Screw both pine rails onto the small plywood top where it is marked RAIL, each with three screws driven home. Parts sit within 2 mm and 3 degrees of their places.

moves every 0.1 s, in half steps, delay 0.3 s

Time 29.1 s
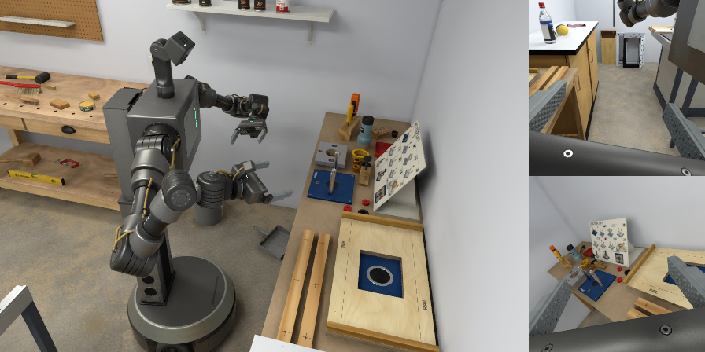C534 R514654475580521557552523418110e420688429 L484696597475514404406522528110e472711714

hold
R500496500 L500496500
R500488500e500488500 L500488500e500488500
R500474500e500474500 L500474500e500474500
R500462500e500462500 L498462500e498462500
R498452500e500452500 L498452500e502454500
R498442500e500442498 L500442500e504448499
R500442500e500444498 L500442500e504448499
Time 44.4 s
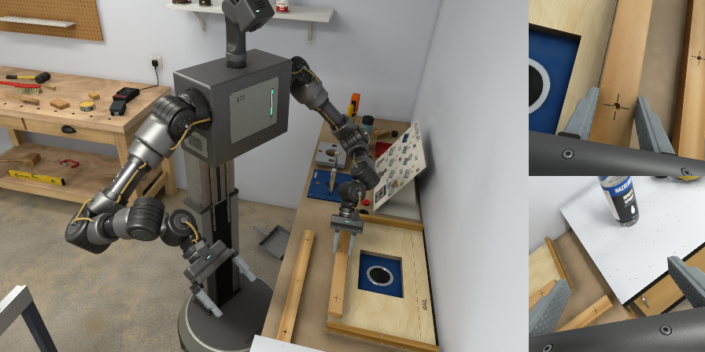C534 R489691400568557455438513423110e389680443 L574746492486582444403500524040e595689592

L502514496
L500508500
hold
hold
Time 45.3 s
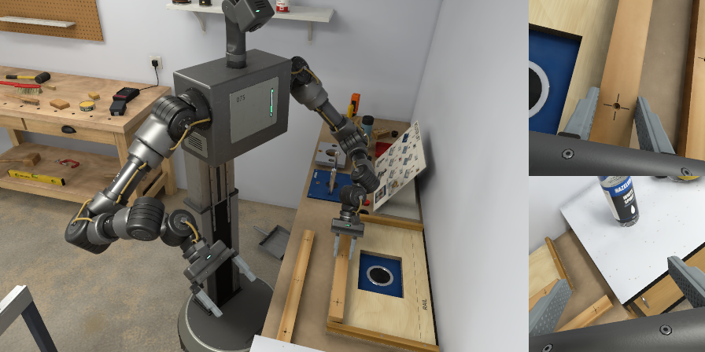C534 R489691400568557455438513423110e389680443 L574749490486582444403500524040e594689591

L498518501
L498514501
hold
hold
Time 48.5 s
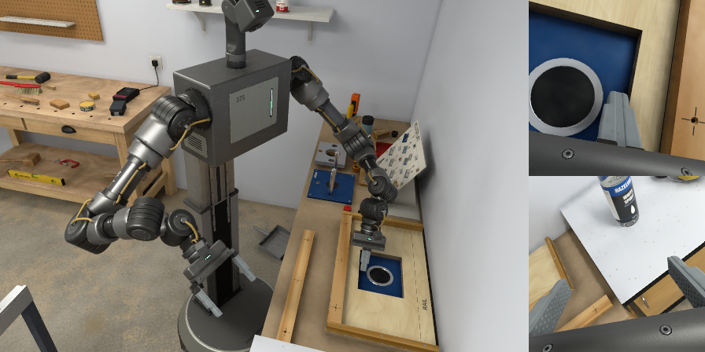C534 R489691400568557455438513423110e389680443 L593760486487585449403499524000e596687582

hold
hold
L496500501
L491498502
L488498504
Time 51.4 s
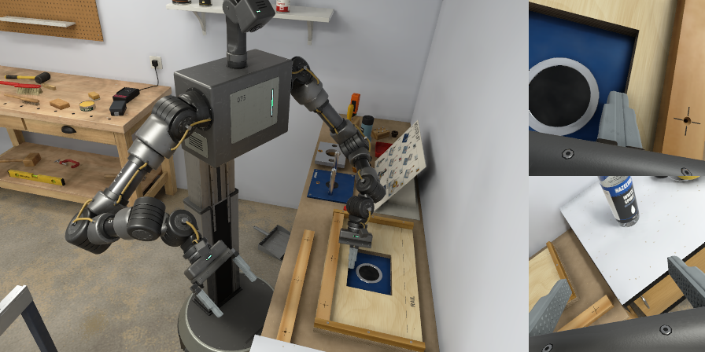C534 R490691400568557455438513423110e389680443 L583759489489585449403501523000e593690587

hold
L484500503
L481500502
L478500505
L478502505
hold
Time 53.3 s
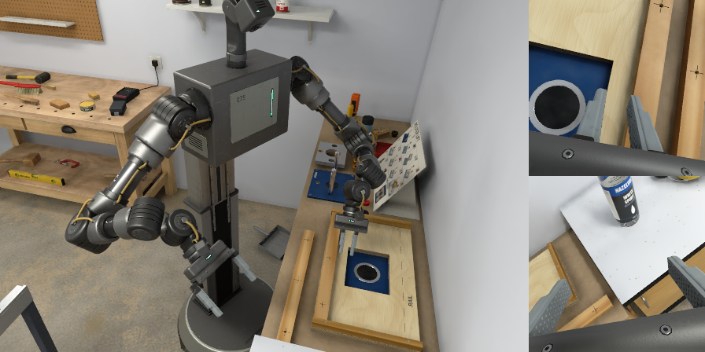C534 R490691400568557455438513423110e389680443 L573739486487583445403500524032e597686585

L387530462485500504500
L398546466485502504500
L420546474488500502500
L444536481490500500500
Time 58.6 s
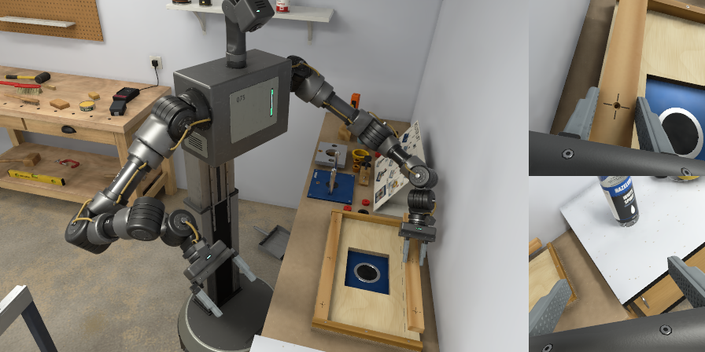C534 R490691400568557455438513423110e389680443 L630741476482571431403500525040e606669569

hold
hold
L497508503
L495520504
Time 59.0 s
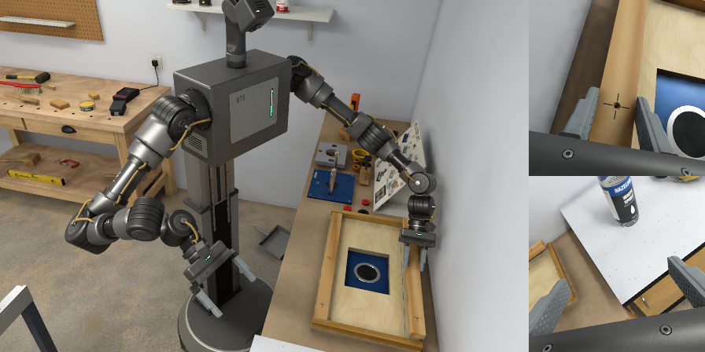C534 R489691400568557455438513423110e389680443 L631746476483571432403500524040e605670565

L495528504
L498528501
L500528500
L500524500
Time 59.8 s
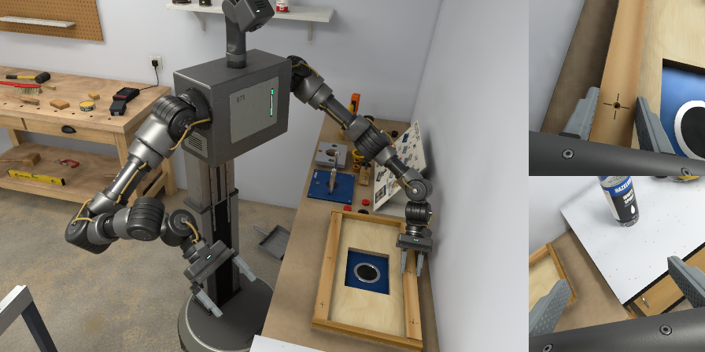C534 R489691400568557455438513423110e389680443 L630754477483571432403500524040e601671559

hold
L500502500
hold
L500502500500500500500
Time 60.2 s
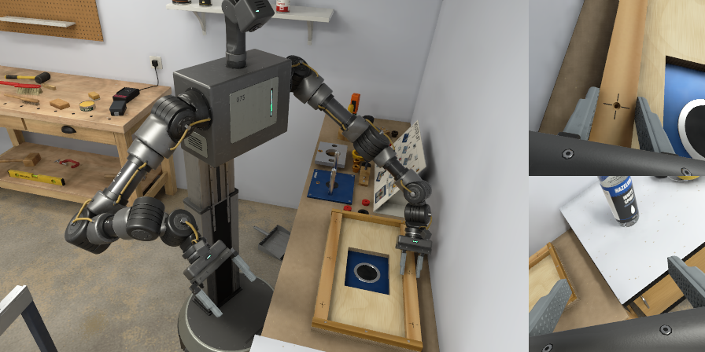C534 R489690400568557455438513423110e389680443 L630755477483571431403500524040e600671558

hold
L500500500
hold
L500498500e504498505
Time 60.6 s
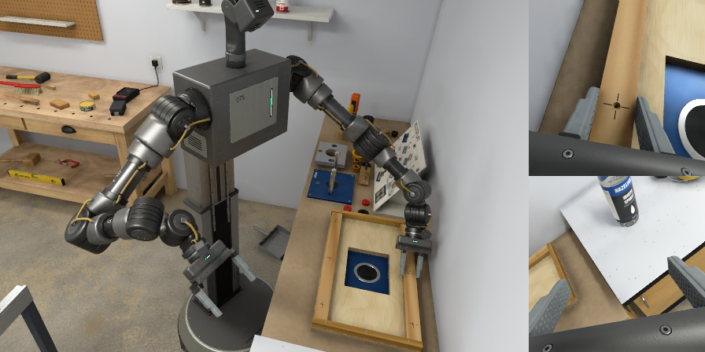C534 R489691400568557455438513423110e389680443 L630755477483571431403500524040e600671557

Le504498505
L500500500
L500502500e500500497
L500504500e500500497
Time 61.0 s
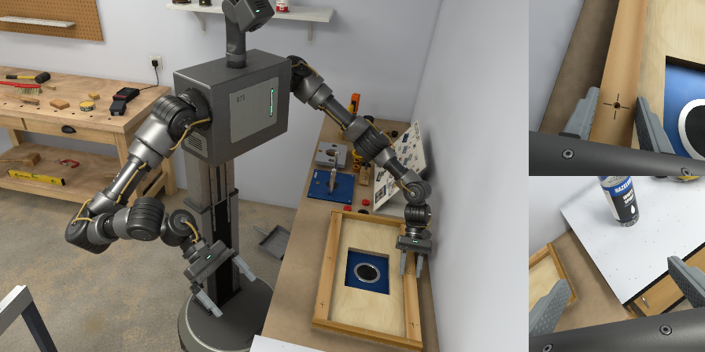C534 R489691400568557455438513423110e389680443 L630755477483571431403500524040e600671558

Le499500498
hold
hold
L502500499
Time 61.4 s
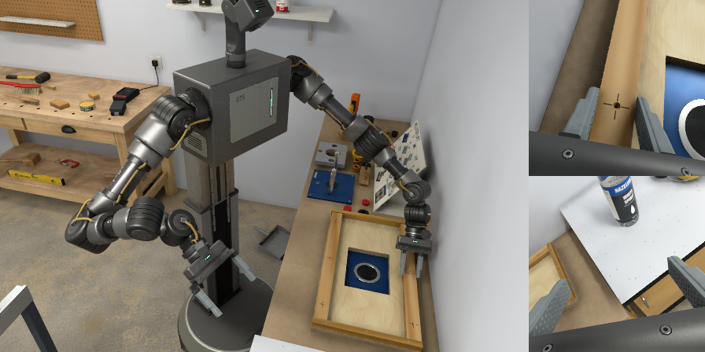C534 R489691400568557455438513423110e389680443 L630755477483571431403500524040e601671558

hold
hold
L500500500
hold
L500498500
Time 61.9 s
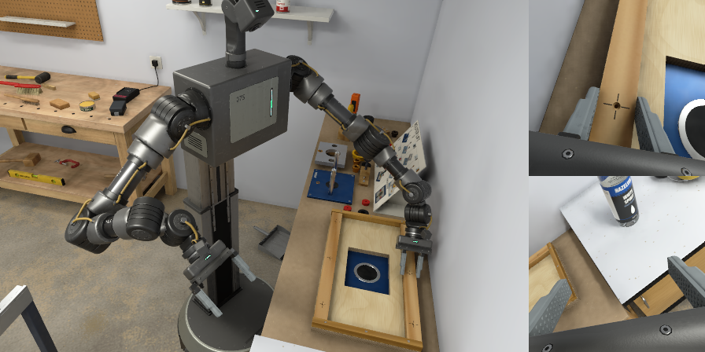C534 R489691400568557455438513423110e389680443 L631755477483571431403500524040e601671558

hold
hold
hold
L500500500500500500520
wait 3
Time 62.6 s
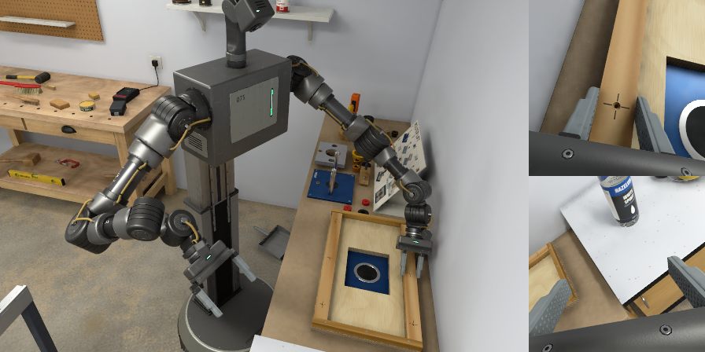C534 R489691400568557455438513423110e389680443 L631755477483571431403500524040e601671558

hold
hold
L496476501
L488452504500500500506
L466436512
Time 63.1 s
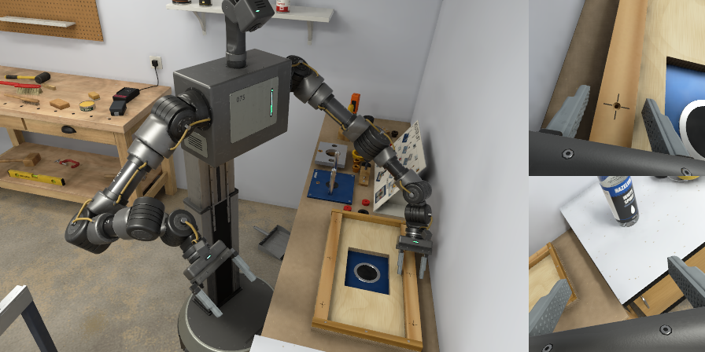C534 R489691400568557455438513423110e389680443 L631755477483571431403500524060e601671558

L438440519
L405454525
L382470529e490538596
L367484530
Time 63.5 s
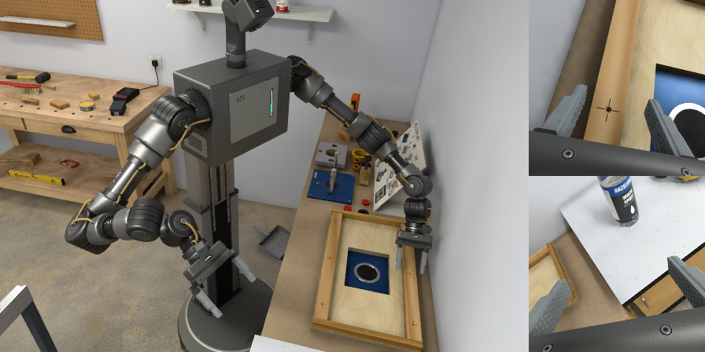C534 R489691400568557455438513423110e389680443 L628748477483571432403500524066e605671570

L363486531
L365486530
L366486531
L371488532
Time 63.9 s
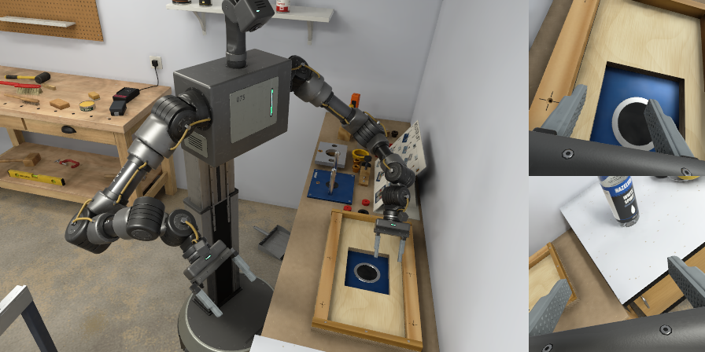C534 R489691400568557455438513423110e389680443 L607741483484571432403500524066e605677589

L377488530
L401490523
L426492516
L459496507
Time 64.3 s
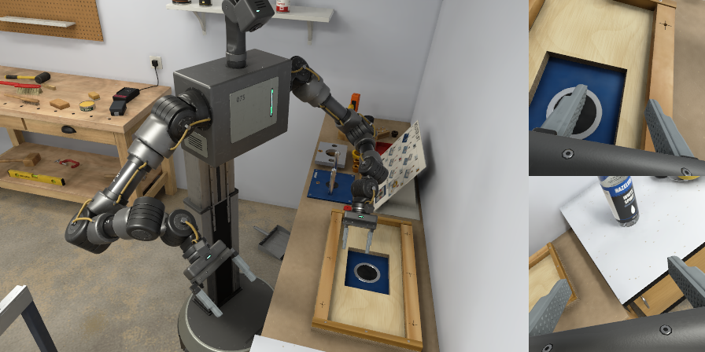C534 R489691400568557455438513423110e389680443 L580738489483571432403500524066e600683599

L483500504
hold
hold
hold
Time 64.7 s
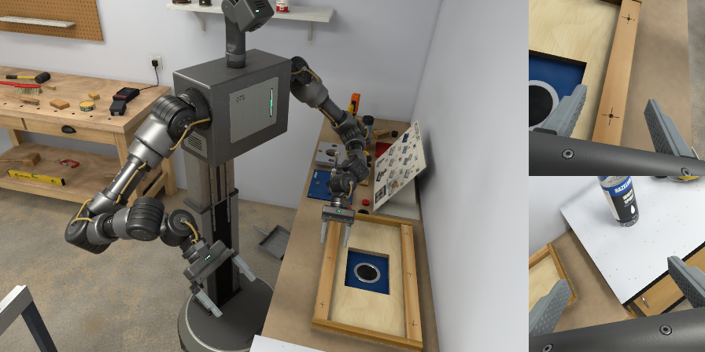C534 R489691400568557455438513423110e389680443 L564737493483571432403500524066e596687601

L500520500
L500542500
L500556500
L500556500
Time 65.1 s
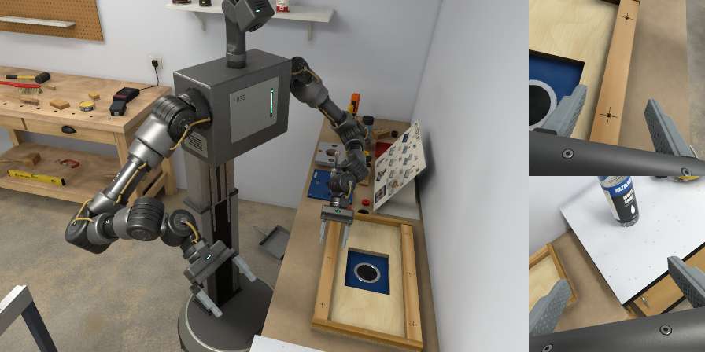C534 R489691400568557455438513423110e389680443 L564737493483571431403500524066e596687602

L500552500
L498546501
L500536500
L500530500
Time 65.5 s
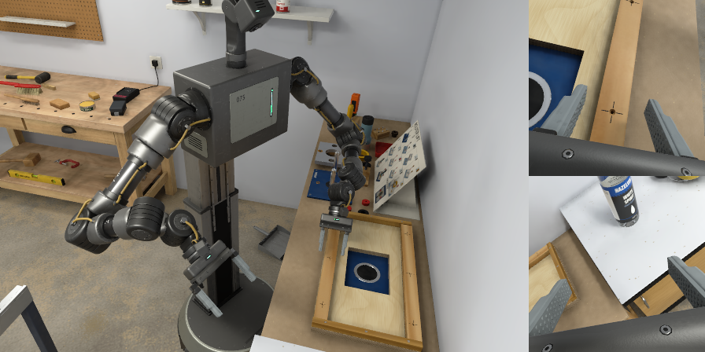C534 R489691400568557455438513423110e389680443 L564748493483571432403500524066e593690602

L500518500
hold
hold
L500500500500500500460
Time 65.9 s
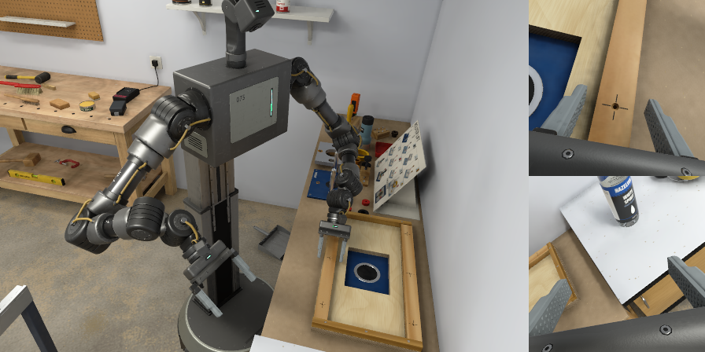C534 R489691400568557455438513423110e389680443 L564755493483571432403500524066e589693602

L500500500500500500460
L500500500500500500460
L500498500500500500460
L500498500500500500460
hold
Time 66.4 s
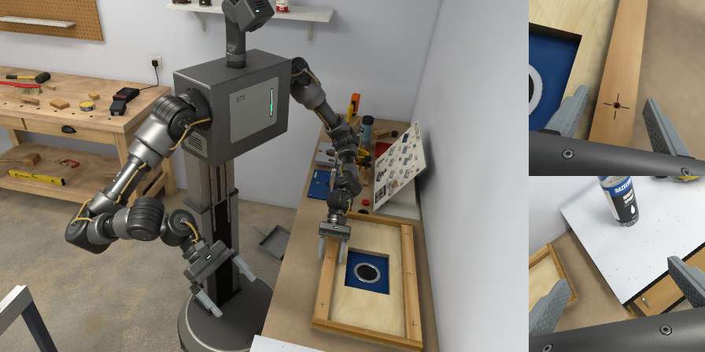C534 R489691400568557455438513423110e389680443 L564756493483571431403500524055e589693602

hold
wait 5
L497496503
L494494502
hold
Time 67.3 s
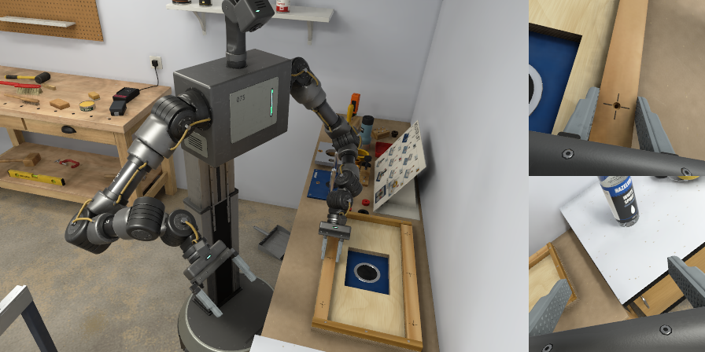C534 R489691400568557455438513423110e389680443 L564755493483571432403500524040e589693602

hold
L500502500
L500504500
hold
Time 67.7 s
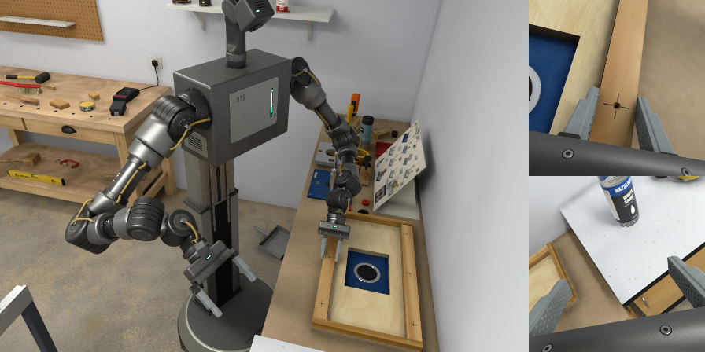C534 R489691400568557455438513423110e389680443 L563755493483571432403500524040e589693602

hold
hold
L498500501500500500520
hold
hold
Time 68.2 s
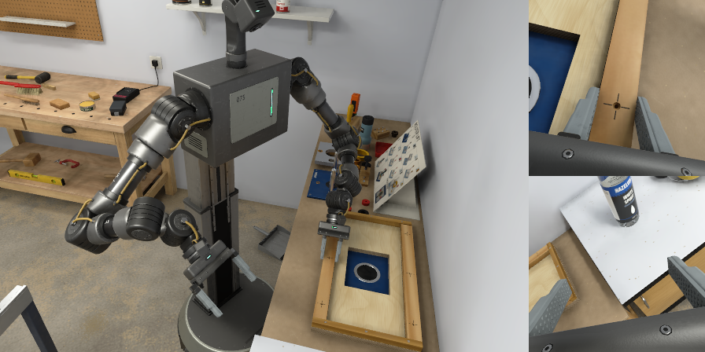C534 R489691400568557455438513423110e389680443 L563755493483571432403500524040e589694602

L501500502
hold
hold
hold
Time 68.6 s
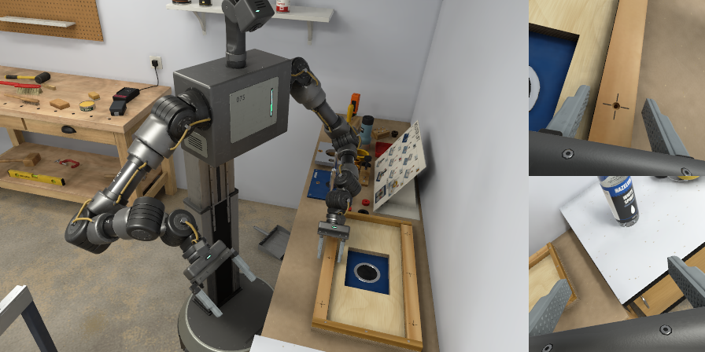C534 R489691400568557455438513423110e389680443 L563755493483571432403500524060e589694602

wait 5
R519500511501498504500 L500476500
R538500521499496508500 L500446500
R546500522500496510500e537462437 L503420500
R542502520500498510500e532456438 L503412500
R523500512e519464459 L500420500
R508500507e506484482 L498436501
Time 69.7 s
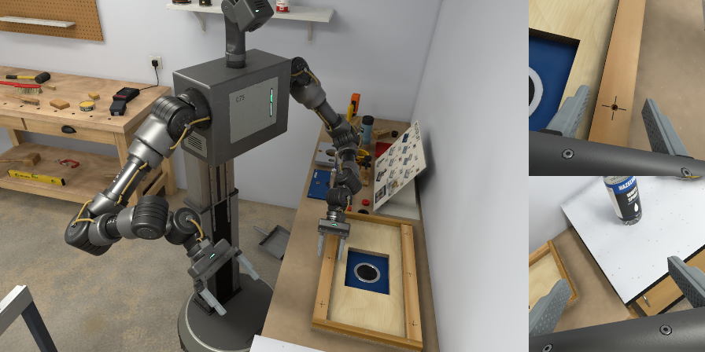C534 R493691402567559456439511422110e392678438 L563751493483571431403500524060e591692602

R500500503500498500500 L498464501
R498498501 L500484500
hold
L500500500
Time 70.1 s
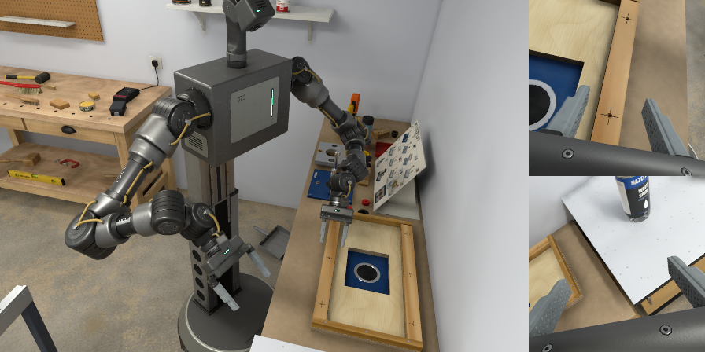C534 R499691405565562456439508421110e396671430 L564737493483571432403500524060e597686602

hold
B499500503
B495500511
B490500523
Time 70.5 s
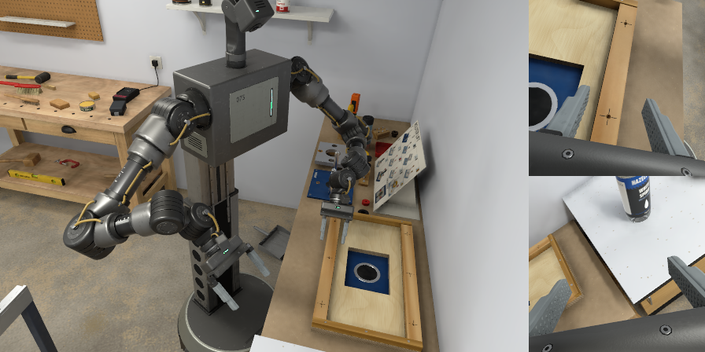C534 R498691405565562456439508421110e396671430 L564733493483571432403500524060e598685601

R500498503 B484500536
L499498506 B479499547
R501498504 B474499558
R501498504 L501498504 B470498566
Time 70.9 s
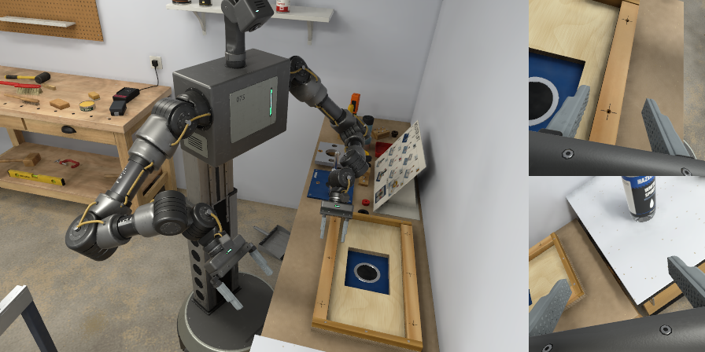C534 R501691407566562458442508419110e398671429 L564733497485571431402500521060e595685606

B467498573
L499500503 B465498577
R500500500 B463497580
B463497583
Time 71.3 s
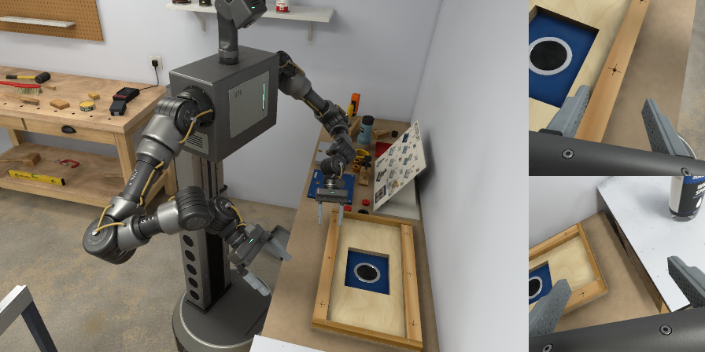C534 R517691420572562469455508411110e411671426 L565733519495571430400500506060e578685631

B463497584
B464497579
B465497575
B468498569
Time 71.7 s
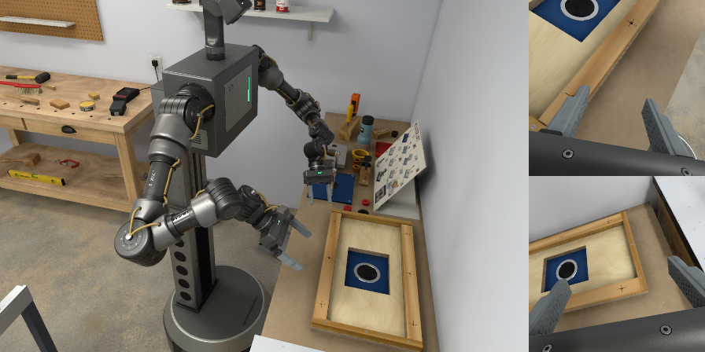C534 R535691443577562486476508403110e431671424 L559733550512571430401500483060e547685662

B472498560
R500500498 B477498551
B481499542
R502502498 L504502498 B486499530
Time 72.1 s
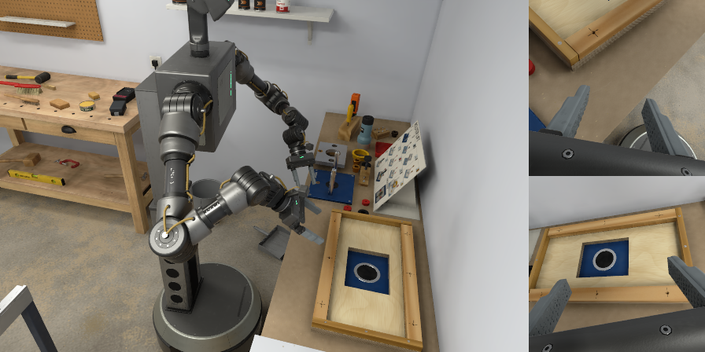C534 R547691468578562503498508400110e450671428 L547733578527571435407500462060e511685685

R500500498 L502500496 B492499517
R498500496 B498499509
L502500496 B503499507
B508499514
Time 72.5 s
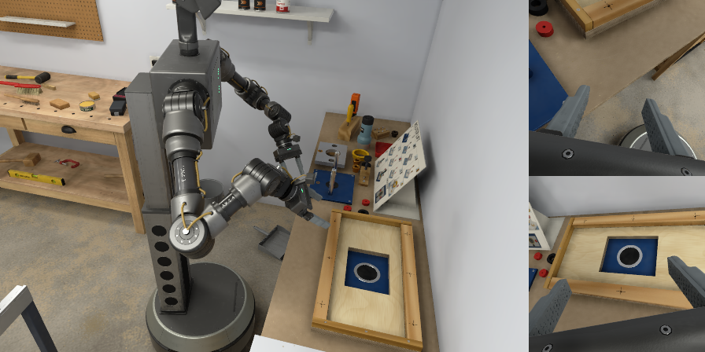C534 R551691483577562513510508401110e460671431 L538733592534571438413500451060e489685694

B513500524
B519500534
R504500504 L502502504 B523500543
B527501551
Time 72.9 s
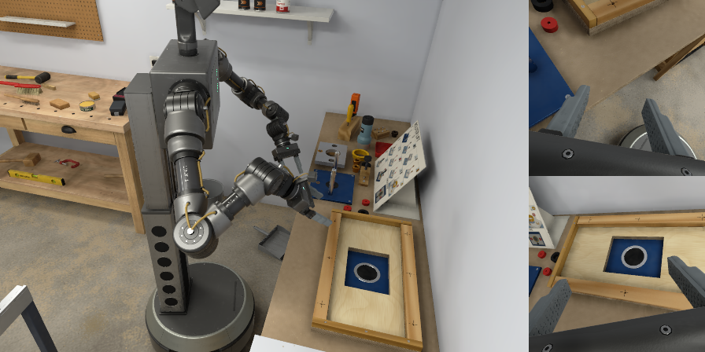C534 R553691485577562515512508401110e463671432 L538733594536571439414500449060e487685695

R504502503 L502500502 B531501559
B535502565
R501500502 B538502571
R503500503 L501502504 B541503577
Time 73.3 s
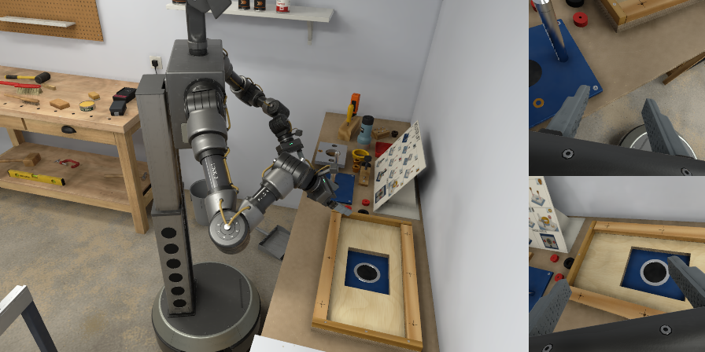C534 R571691500575562523523508403110e487671437 L544733607542571443420500440060e482685701

B545503582
R500500504 B547504585
B549504589
B549505590
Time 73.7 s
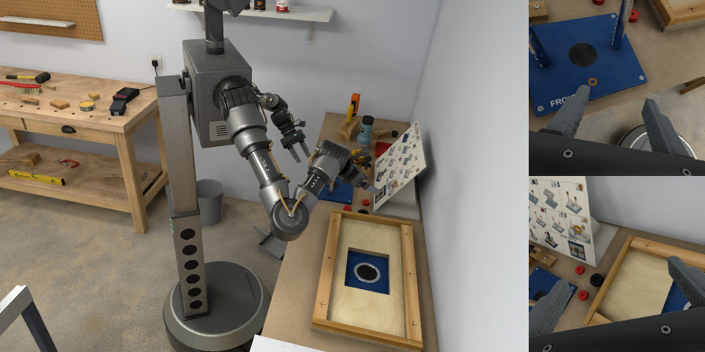C534 R597691530570562537540508409110e527671453 L551733630552571452432500426060e473685711

R498498503 B550505591
B550505591
B550505587
B550505586
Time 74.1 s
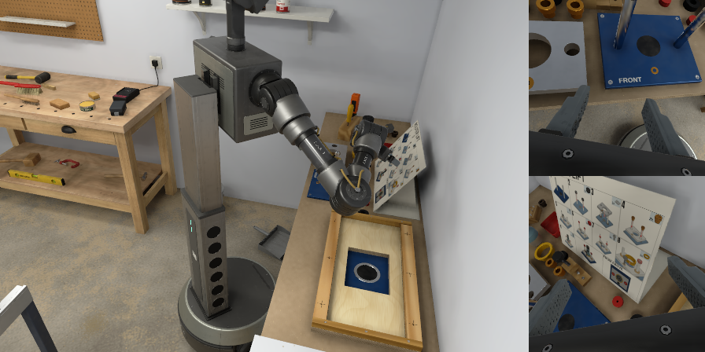C534 R620691569560562550558508419110e572671483 L554733657561571464449500414060e458685721

R499498499 B549505584
B547505580
B544504575
B541504569
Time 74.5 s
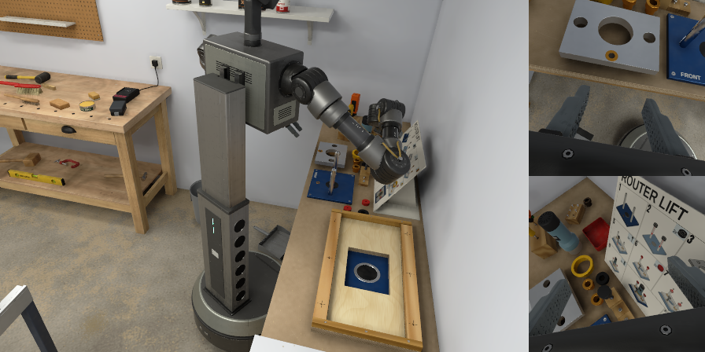C534 R636691628544562565579508439110e612671526 L548733693568571483476500403060e440685727

B538503565
R498498496 B535503559
B531503551
L501500497 B526502545
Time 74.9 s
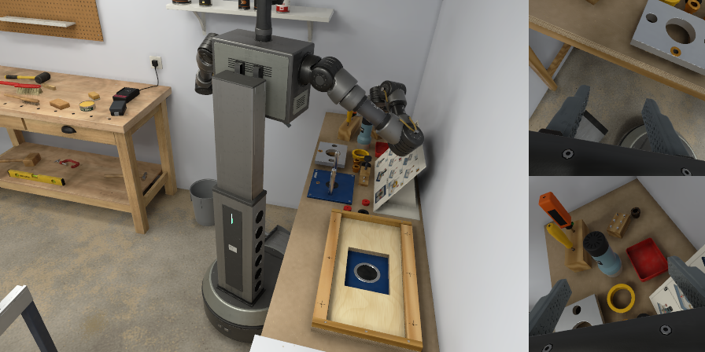C534 R637691676528562573590508458110e636671571 L537733720570571498498500400060e424685729

R499498496 B522502536
L501498496 B517502530
R500498494 B513502523
B507502513
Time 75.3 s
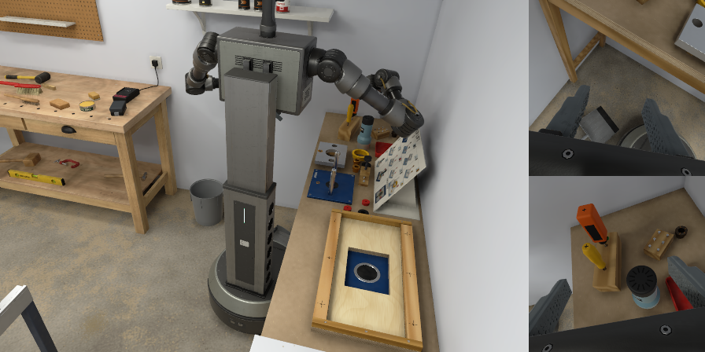C534 R632691710516562577596508473110e647671606 L525733738570571509514500401060e413685728

R501498496 L501498498
hold
hold
hold
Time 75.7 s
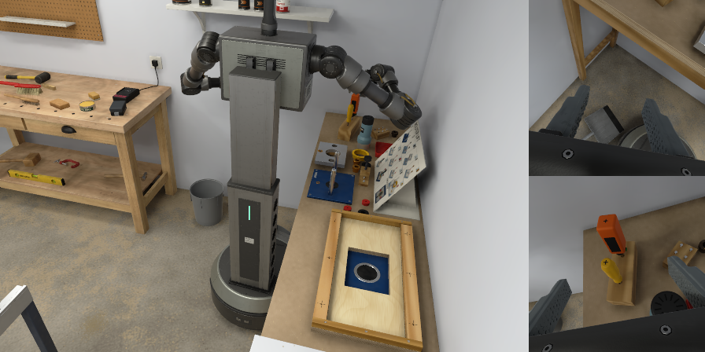C534 R628691724511562578598508480110e650671621 L520733744569571514520500402060e408685728

hold
hold
hold
hold
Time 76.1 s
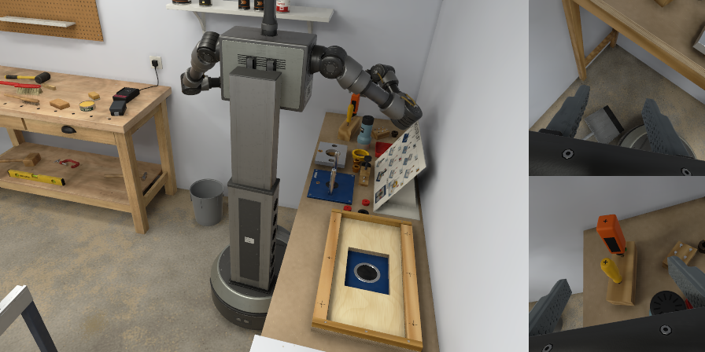C534 R628691723511562578598508480110e650671620 L520733744569571514520500402060e408685728

R501500498
hold
R500500500500500500465 B500500500
R501500514498508509500e513482522
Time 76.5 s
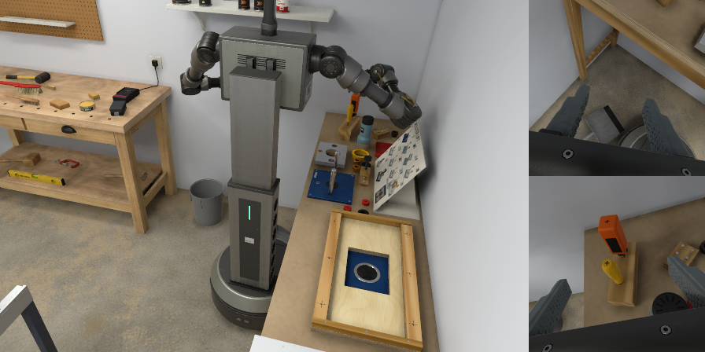C534 R627691724511562578598508480110e650671621 L520733744569571514521500402060e408685728

R506502536494520520500e527462553
R513506557491534533500e532448587
R517508572488544544500e525450609
R517508574486550546500e517448617
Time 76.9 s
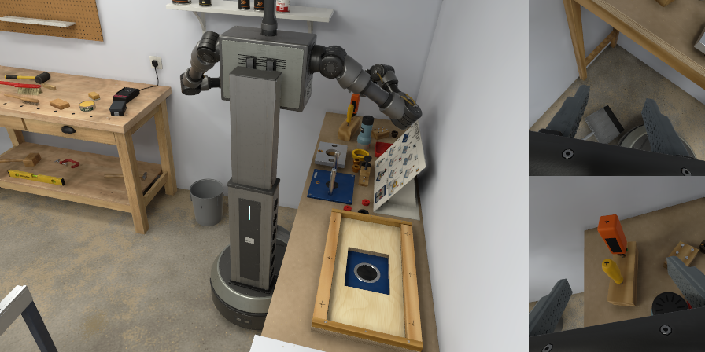C534 R628691724511562577597510478102e650670622 L519733744569571514521500402060e408685728

R514504571486554546500e507446618
R511502557483556543500e499442611
R507498550482558539500e496430608
R505496540481560535500e496404599
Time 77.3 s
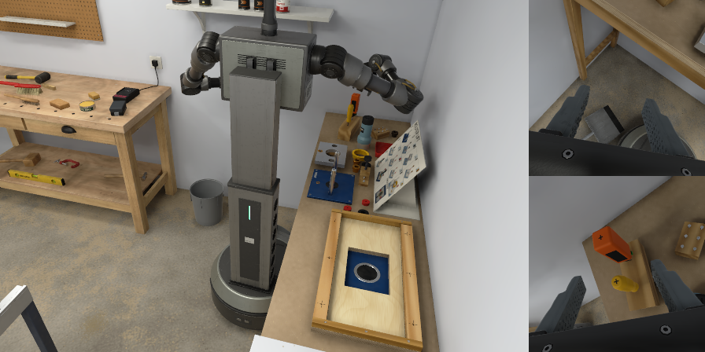C534 R630693737513571569581532452075e655660642 L520733744569571514521500402060e408685728

R503494530481562531500e496388589
R501490520480564527500e487380585
R498488511481566523500e477384579
R495486503482568521500e468394575
